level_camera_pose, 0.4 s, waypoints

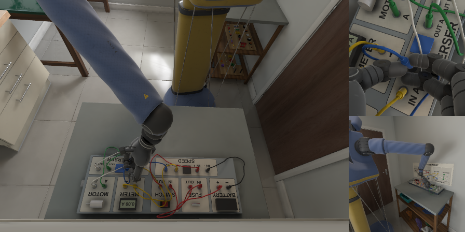R -127 740 178, -40 86 -31, -30 20 93, 0, tips 0 -11 159, 15 11 162, -15 2 157. Base. Camera 793, 7 86 51, 100 -8 0
R468685295460586469470520593000t500500500i500500500m500500500 B500500500

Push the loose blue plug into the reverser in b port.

R469686296463588471473520594000t500511493i500489494m500498499
